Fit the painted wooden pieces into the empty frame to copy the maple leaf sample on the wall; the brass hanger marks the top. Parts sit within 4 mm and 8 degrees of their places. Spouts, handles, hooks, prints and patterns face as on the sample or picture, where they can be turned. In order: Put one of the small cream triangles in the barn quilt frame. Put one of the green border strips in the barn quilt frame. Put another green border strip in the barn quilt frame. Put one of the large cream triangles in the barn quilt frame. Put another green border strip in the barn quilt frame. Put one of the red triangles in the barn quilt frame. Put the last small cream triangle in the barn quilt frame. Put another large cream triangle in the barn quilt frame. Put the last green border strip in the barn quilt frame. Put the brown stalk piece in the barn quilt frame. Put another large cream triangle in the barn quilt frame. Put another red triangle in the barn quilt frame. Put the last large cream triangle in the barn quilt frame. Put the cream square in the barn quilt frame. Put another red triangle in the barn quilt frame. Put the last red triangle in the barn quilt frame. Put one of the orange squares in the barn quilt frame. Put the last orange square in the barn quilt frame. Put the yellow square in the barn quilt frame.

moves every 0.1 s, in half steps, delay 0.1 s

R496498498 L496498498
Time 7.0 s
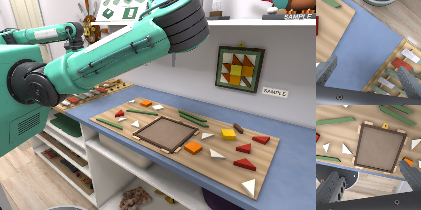C524 R501545450500600499597500475110e514501358 L399565498501600499403501525110e307521510

B500496496
L498498499 B501486486
R502498496 B502472472
B502459458
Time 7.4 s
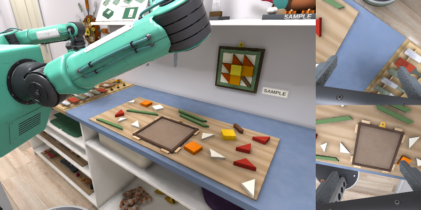C524 R505545446500600499596500472110e516501355 L404565497501600499404501527110e311521510

B502448447
B502440439
B502436435
B501437435
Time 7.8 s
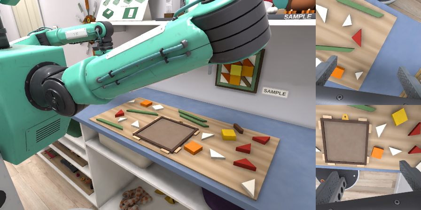C524 R537545416499600499591500458110e530501328 L445565483500600499409501542110e350521511

B501440438
B501448446
B502458456
B501470469
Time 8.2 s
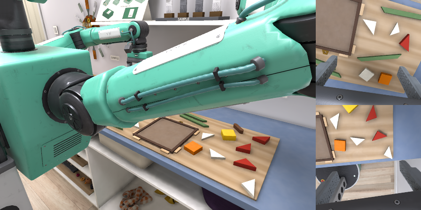C524 R564546379499600500582501443110e542501293 L484565460500600500417500556110e397521504

B501484483
hold
hold
hold
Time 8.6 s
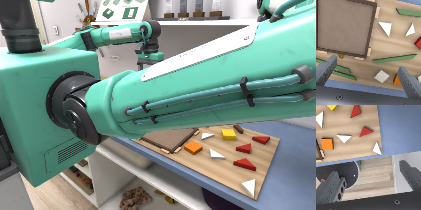C524 R568545370499600499580500440110e545500281 L492565454500600499420501560110e412521501

hold
hold
hold
hold
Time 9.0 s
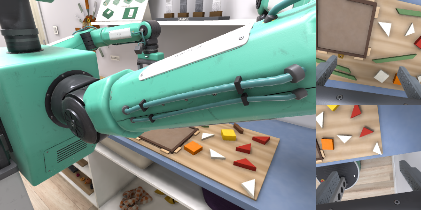C524 R569546370499600499580500440110e545501280 L493565454500600499420500560110e412521500

hold
hold
hold
E503500
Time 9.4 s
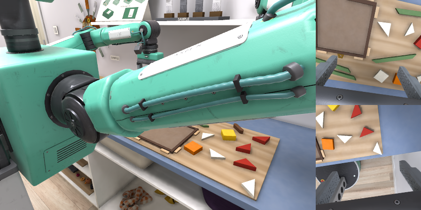C524 R569545370499600499580500440110e545501281 L493565454500600499420501560110e412521500

E521500
E552500
E586500
E610500
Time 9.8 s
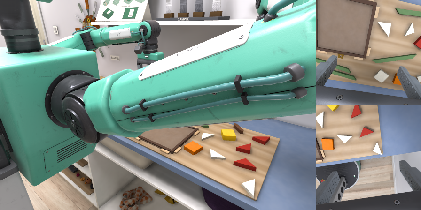C524 R569545370499600499580500440110e545501281 L493565454500600499420501560110e412521500

E617500
E603500
E572500
hold
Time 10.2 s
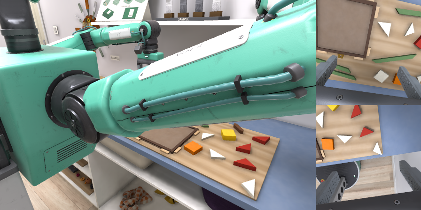C524 R569545370499600499580500440110e545501281 L493565454500600499420501560110e412521500

hold
hold
hold
hold
hold
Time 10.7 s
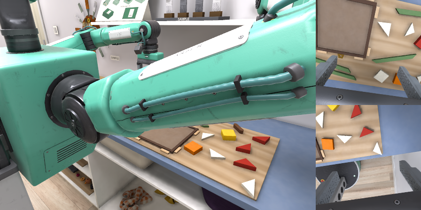C524 R569545370499600499580500440110e545501281 L493565454500600499420501560110e412521500

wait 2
Re503496502 L497500500e502498501
Re504492501 Le502494501
R497500500e507488501 Le502492501
Re507486501 Le503490502
Re508484499 Le502486504
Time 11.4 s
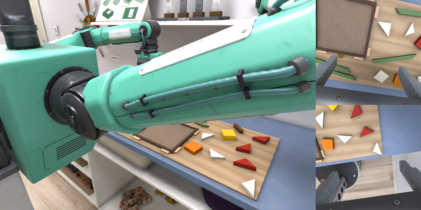C524 R569545370499600499580500440110e546500280 L493565454500600499420500560110e412520501

Re508482499 Le502484504
Re508480499 Le502482504
Re510482500 Le503482502
Re510480500 Le503482502
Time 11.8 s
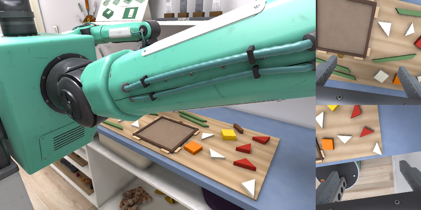C524 R569545370499600499580500440110e548496280 L493565454500600499420500560110e412515502

Re510478500 L497500500e503482502
Re507478501 Le502482501
Re507480501 Le502484501
Re507482501 Le503484500
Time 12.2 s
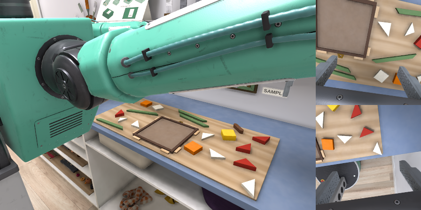C524 R569546370499600499580500440110e549493279 L493565454500600499420501560110e412512502

Re506482502 L497496500e503484500
Re506484502 Le503490500
R497496498
hold
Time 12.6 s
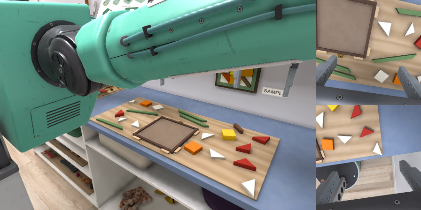C524 R569545370499600499580500440110e550489279 L493565454500600499420501560110e412509502

hold
hold
hold
hold
hold
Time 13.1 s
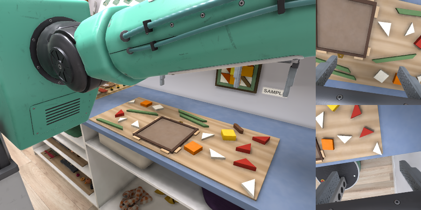C524 R569545370499600499580500440110e550489279 L493565454500600499420501560110e412509502

R498500499
R500504497502500501500
R500508497503498502500
R499512494503498502500e502514497
R499518494505498504500
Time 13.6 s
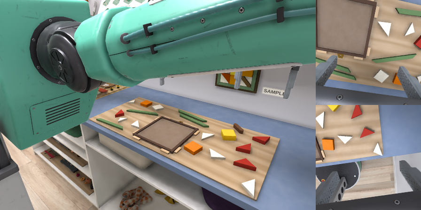C524 R569547370498600501580502440110e550491278 L493565454500600499420501560110e412509502

R501522496505496504500
R501528498506494505500e504534495
R502532501506494505500e507546498
R498536506507492508500e510556500
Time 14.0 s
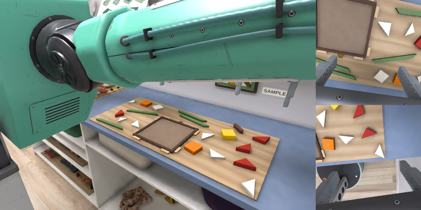C524 R570552370494600504582507443110e550495277 L493565454500600499420501560110e412509502

R496540512507490508500e512560502
R493542518509488507500e514560508
R489544527509484507500e516566515
R485544534508482506500e521568522
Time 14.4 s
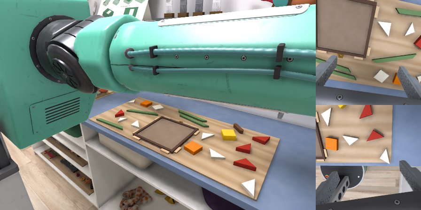C524 R570561373488599510585515450110e552506277 L493565454500600499420501560110e412509502

R480546541508480506500e523564532
R480544548508478503500e524556540
R476540555509474502500e525550546
R473538563507472501500e528548555
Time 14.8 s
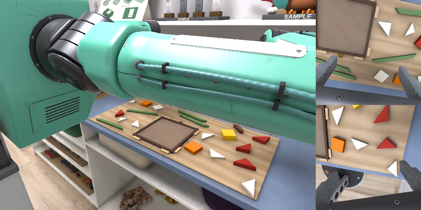C524 R566571382482598513591521464110e556518282 L493565454500600499420501560110e412508502

R470534563506470499500e528534561
R469530565504468498500e529528566
R469524565505468497500e528518568
R469520565504468495500e526514570
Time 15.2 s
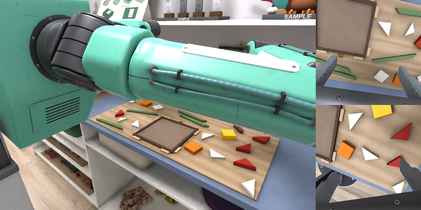C524 R561578395479597512597522486110e561525294 L493565454500600499420501560110e412508502

R471514562502468491500e525504571
R474510558500468490500e524494573
R478506554499470489500e522486569
R483504548499470489500e519480566
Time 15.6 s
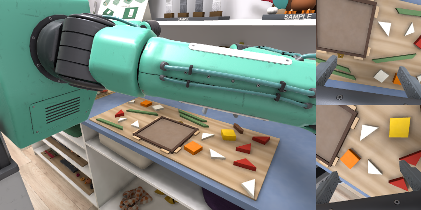C524 R555582408482598509598517510110e566526308 L493565454500600499420501560110e412508502

R485502542500472487500e514478562
R488498537498474486500e512476556
R491496531497478488500e510472552
R496496525497482488500e507472549
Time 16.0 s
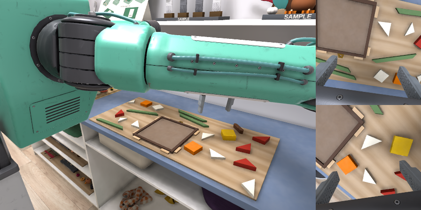C524 R553583417491600504595508530110e570520323 L493565454500600499420501560110e412508502

R498496522497484488500e506474538
R498494516497486490500e504478534
R498494512496488492500e503482528
R501494508498490493500e501488524
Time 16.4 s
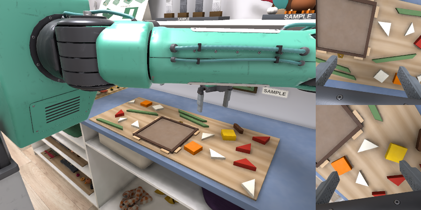C524 R553582421497600502592502539110e571515328 L493565454500600499420501560110e412508502

R499496507
R498496503500498497500
hold
hold
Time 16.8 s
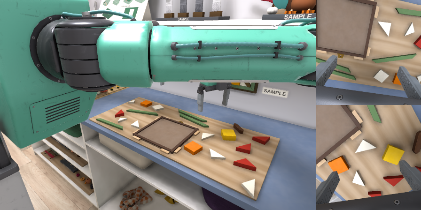C524 R553582422500600501590500543110e571514331 L493565454500600499420501560110e412508502

hold
hold
hold
R494496498
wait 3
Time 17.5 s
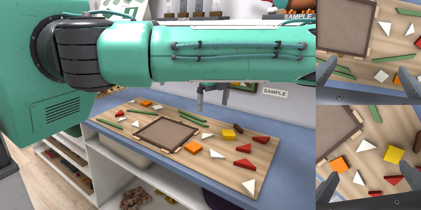C524 R553582422500600501591500543110e571514331 L493565454500600499420501560110e412508502

R495506509500496500460 L488508503500502500460
R493514522500492500460 L475520506500504500460
R489528540500488500460 L456540511500508500460
R486538556500486500460e499510566 L440554514500510500462
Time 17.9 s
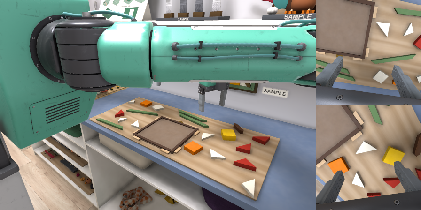C524 R553583424500600501589500545081e571514333 L491567455500600499421500561079e410510503

R484550564500484500460 L429566518500510500500
R485552570498484499500 L427572518500510500500
R485556570498484499500 L425576517500510500500
R484558569500484500500 L422578517500510500500
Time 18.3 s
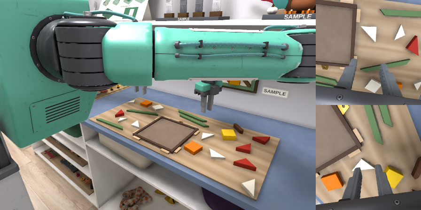C524 R550594438499600499583501556025e570519352 L476582458500600499426500567041e395519508

R484556562500484500500 L424578519500510500500
R486552553500486500500 L427578518501510498500
R492538539501488498500 L433574516500510500500
R496524525501490498500 L442570512500508500500
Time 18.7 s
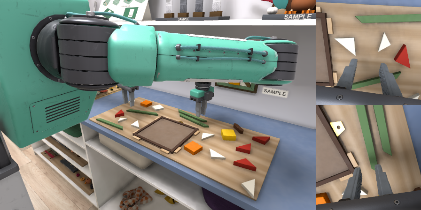C524 R547605450499600499577502563025e567524362 L462596462501600500431501572041e384525510

R497510510 L458552508500508500500e464518500
L472534506500506500500e477510500
Re499496504 L488516503e493504499
hold
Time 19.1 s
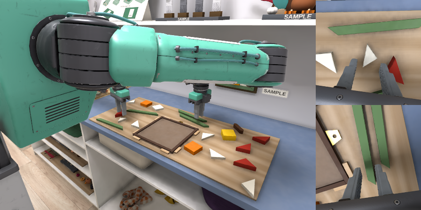C524 R547609453500600499574501567025e565527366 L453608464501600499435501576041e375529510

hold
hold
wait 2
R500498497 L497498498
L498496496
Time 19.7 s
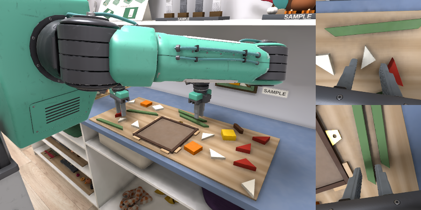C524 R547609453500600499574501567025e566526366 L453609464500600499435501576041e374529510

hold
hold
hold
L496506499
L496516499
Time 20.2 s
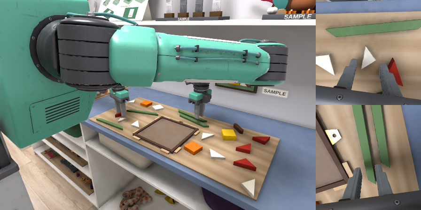C524 R547609453500600499575501567025e566526366 L452609464500600499435501576041e375529510

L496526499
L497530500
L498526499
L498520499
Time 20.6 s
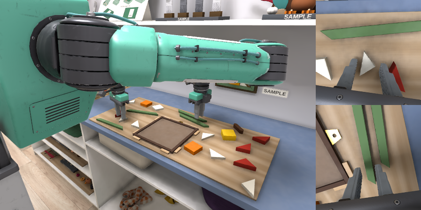C524 R547609453500600499575501567025e566526366 L452614464500600499435501576041e374532509

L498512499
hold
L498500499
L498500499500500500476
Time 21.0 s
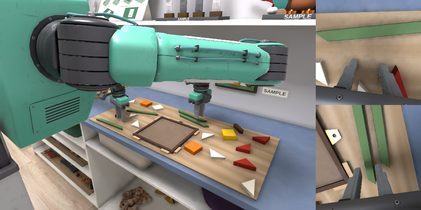C524 R547609453500600499575501567025e566526366 L452617464500600499435501576041e375534509

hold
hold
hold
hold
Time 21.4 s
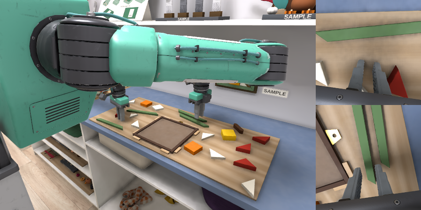C524 R547609453500600499575501567025e566526366 L452617464500600499435501576017e375534509

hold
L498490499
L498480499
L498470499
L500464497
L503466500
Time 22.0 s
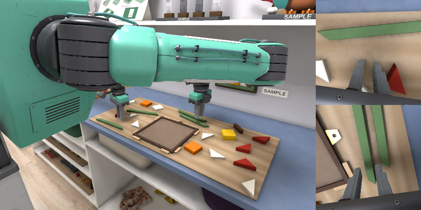C524 R547609453500600499575501567025e566526366 L452614464500600499435501576017e374532509

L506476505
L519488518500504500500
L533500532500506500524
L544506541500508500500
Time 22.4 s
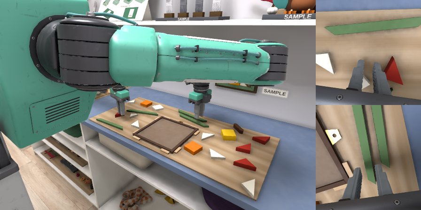C524 R547609453500600499575501567025e566526366 L454609466500600499436501576017e375529510

L548508543500508500500
L539506534501506498500
R498498499 L525504523501504498500
L510502510
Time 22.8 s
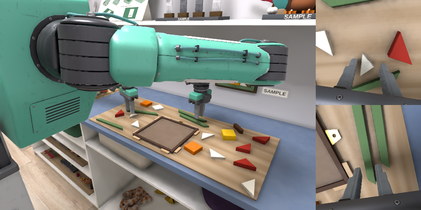C524 R547609453499600499575501567025e566526366 L464611475500600499440501580041e381530509

R498498499
hold
hold
L500506497500494500500
L500512497500488500500
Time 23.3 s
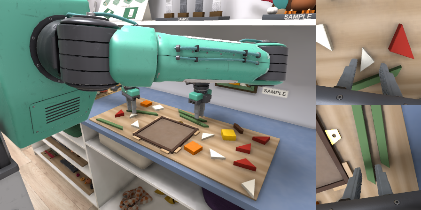C524 R547609453500600499575501567025e566526366 L465611476501600499440501580041e381530509

L500520497500490500500
L498524499
L498522499500498500500
L500516500
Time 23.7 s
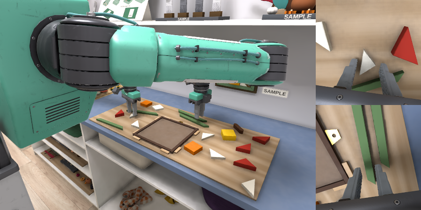C524 R547609453500600499575501567025e566526366 L465616475500600499436501577041e382533509

L500508500
hold
hold
L498498499500500500476
